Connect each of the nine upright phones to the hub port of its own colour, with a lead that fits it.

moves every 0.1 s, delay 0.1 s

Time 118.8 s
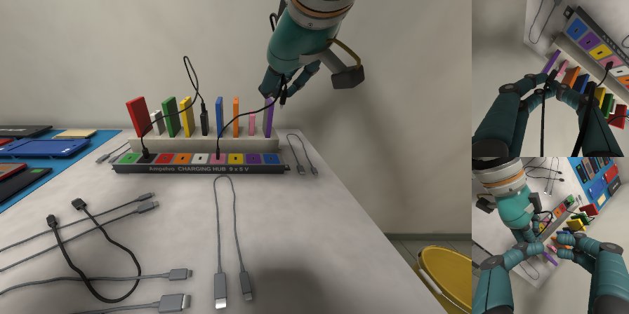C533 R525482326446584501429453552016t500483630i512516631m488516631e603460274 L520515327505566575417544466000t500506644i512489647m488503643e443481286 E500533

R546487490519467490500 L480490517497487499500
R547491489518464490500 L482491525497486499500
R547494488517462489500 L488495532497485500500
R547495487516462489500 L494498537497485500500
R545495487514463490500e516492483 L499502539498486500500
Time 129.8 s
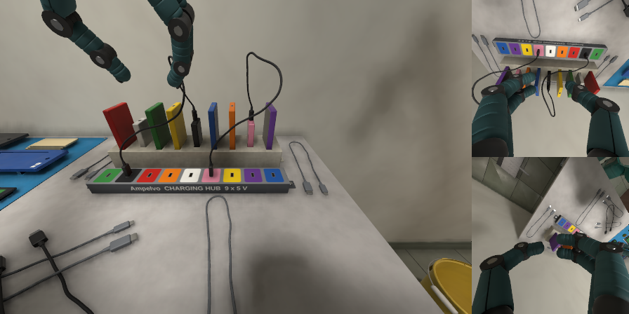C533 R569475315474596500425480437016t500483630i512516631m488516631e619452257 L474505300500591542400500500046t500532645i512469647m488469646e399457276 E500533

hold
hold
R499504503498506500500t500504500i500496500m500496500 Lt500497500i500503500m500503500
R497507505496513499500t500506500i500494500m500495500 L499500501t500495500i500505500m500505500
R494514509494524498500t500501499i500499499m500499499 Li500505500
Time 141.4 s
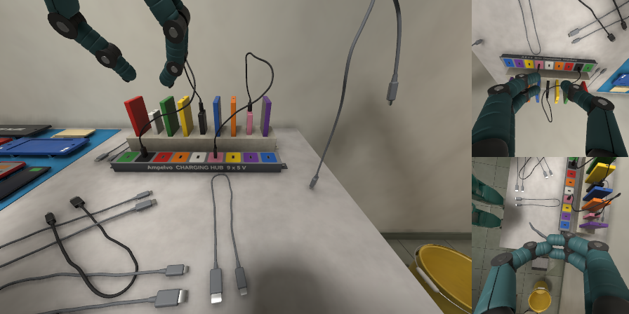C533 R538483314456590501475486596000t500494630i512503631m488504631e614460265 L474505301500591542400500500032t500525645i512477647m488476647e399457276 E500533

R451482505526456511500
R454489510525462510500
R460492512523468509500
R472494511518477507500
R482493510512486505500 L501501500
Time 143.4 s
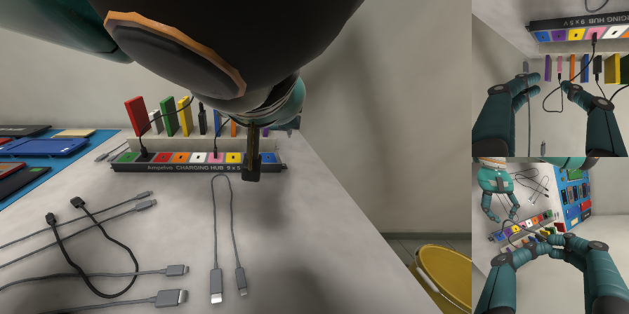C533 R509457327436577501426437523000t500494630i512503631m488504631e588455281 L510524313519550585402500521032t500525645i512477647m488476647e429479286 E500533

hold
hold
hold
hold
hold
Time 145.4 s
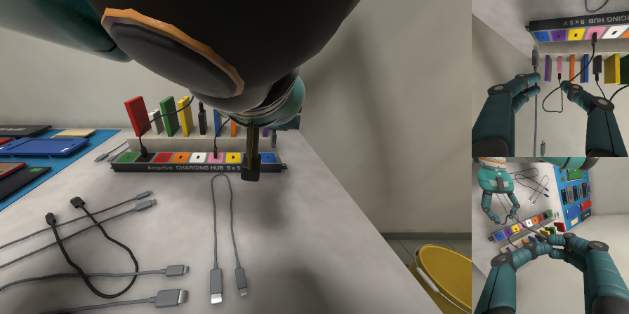C533 R509457327436577501426437523000t500494630i512503631m488504631e588455281 L510524313519550585402500521032t500525645i512477647m488476647e429479286 E500533

hold
hold
hold
hold
hold
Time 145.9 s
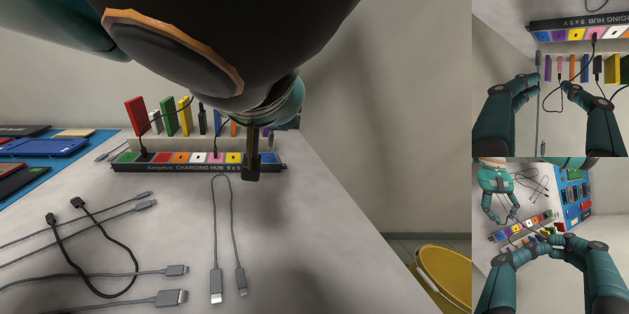C533 R509457327436577501426437523000t500494630i512503631m488504631e588455281 L510524313519550585402500521032t500525645i512477647m488476647e429479286 E500533

hold
hold
hold
hold
hold
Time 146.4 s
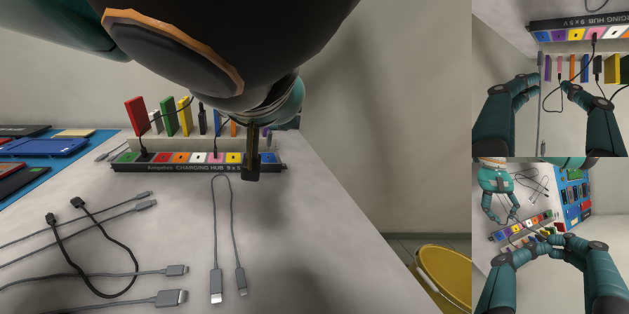C533 R509457327436577501426437523000t500494630i512503631m488504631e588455281 L510524313519550585402500521032t500525645i512477647m488476647e429479286 E500533

hold
hold
hold
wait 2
L503503498500499500500
L506507496499497500500
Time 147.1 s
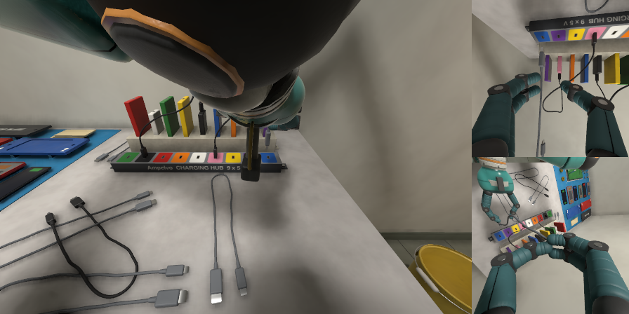C533 R509457327436577501426437523000t500494630i512503631m488504631e588455281 L510524313519550585402500521032t500525645i512477647m488476647e429479286 E500533

L510513497499495501500
L512517501499494501500
L512518507499493500500
L509516512499493500500e519509499
L505511513500494500500e513503500
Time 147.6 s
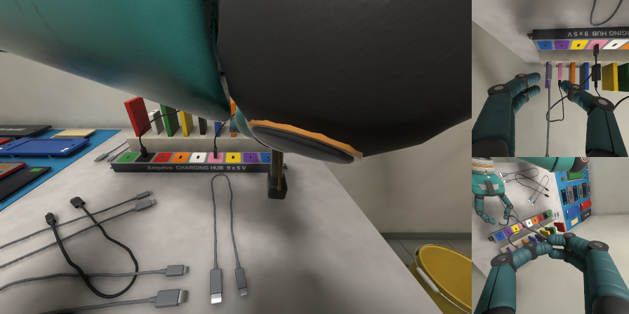C533 R509457327436577501426437523000t500494630i512503631m488504631e588455281 L514531313511551585401500512032t500525645i512477647m488476647e438485285 E500533

L502505511500496500500e507501500
L501501507e502501499
hold
hold
hold
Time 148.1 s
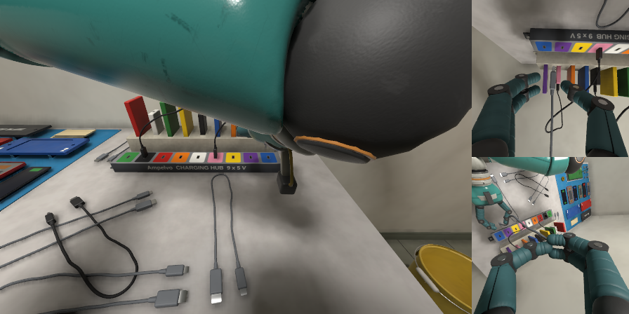C533 R509456327436577501426437523000t500494630i512503631m488504631e588455281 L516534318505551586400500506032t500525645i512477647m488476647e442487285 E500533

hold
hold
hold
L499500501t500496500i500505500m500505500
L498501501
L498501501t500496500i500505500m500506500
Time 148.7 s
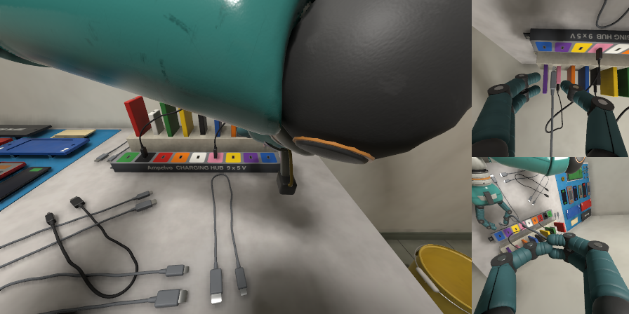C533 R509457327436577501426437523000t500494630i512503631m488504631e588455281 L516534318505551586400500506030t500524645i512477647m488477647e442487285 E500533

Lt500496500i500505500m500506500
Lt500496500i500505500m500505500
Lt500496500i500505500m500506500
Lt500496501i500505500m500506500
Lt500496501i500505500m500506500
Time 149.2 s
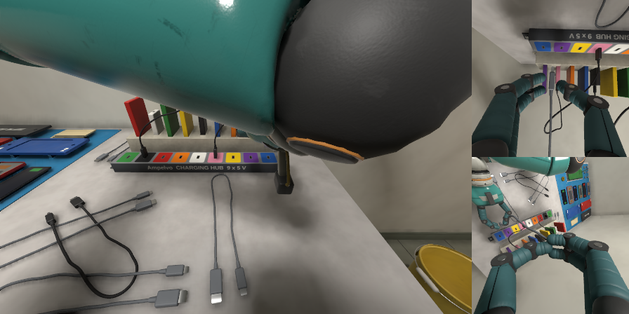C533 R509457327436577501426437523000t500494630i512503631m488504631e588455281 L515534318505551586400500506015t500518645i512485647m488486647e441487285 E500533

Lt500495500i500505500m500506500
Lt500494500i500506500m500506500
Lt500499500i500506500m500501500
Lt500492496i500506497m500507497
Lt500477487i500516491m500518490
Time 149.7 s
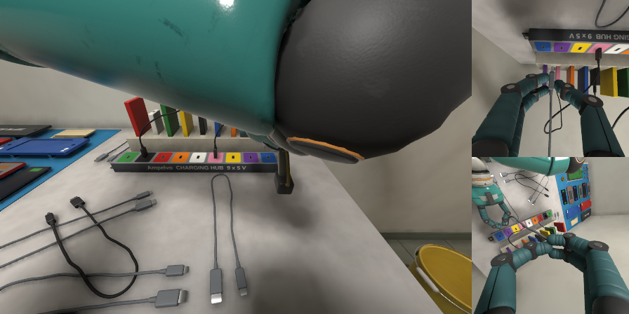C533 R509457327436577501426437523000t500494630i512503631m488504631e588455281 L515534318505551586400500506006t500514647i512491648m488491648e441487285 E500533

Lt500466478i500524485m500527484
Lt500465476i500527484m500529482
hold
Lt500468479i500525486m500527484
Lt500473484i500521489m500523487
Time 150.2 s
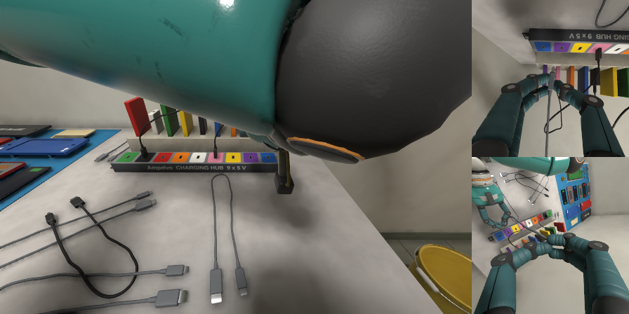C533 R509457327436577501426437523000t500494630i512503631m488504631e588455281 L515534318505551586400500506002t500511644i512493646m488492647e441487285 E500533

Lt500475486i500519490m500521488
hold
L500500501
R503504500499501500500 L498501504
R507509501498503499500 L496504508501501499500
R512517501496505499500 L494508514502502497500
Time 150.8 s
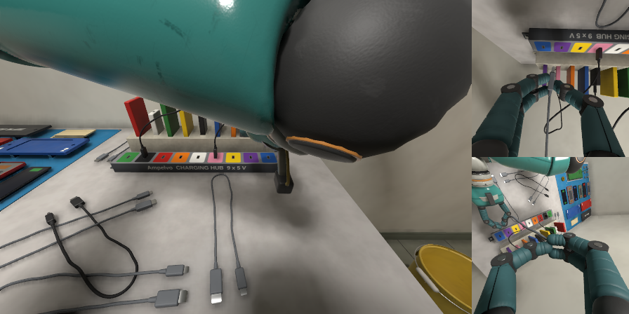C533 R510457327436577501426437524000t500494630i512503631m488504631e588455281 L515534319505551586400500506002t500511645i512492646m488492646e441487285 E500533

R516523501494507498500 L492511520502502495500
R520526501493508498500 L490516524502502495500
R521527502493509498500 L490520525502503495500
R521529502492509498500 L492522521501503496500
R521529501493509498500 L495520516501502497500t500474485i500520489m500523487
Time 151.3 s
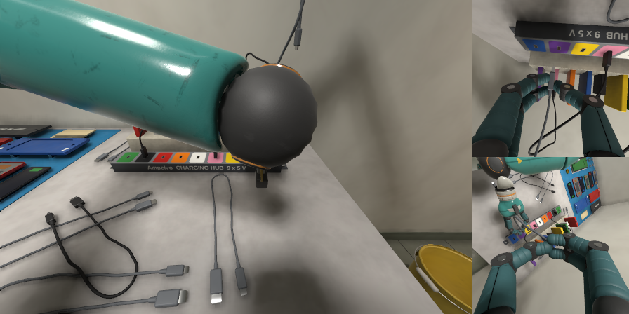C533 R518469327438578501428443540000t500494630i512503631m488504631e596462278 L511541329512548587401507510002t500511645i512492646m488492646e433490284 E500533

R521528501493509498500e517510490 L498516510t500476487i500519490m500522489e499506498
R521527501493509497500 L500512505e502503499
R520527501493508497500 L500505502
R518526501494508498500
R514519502496506499500
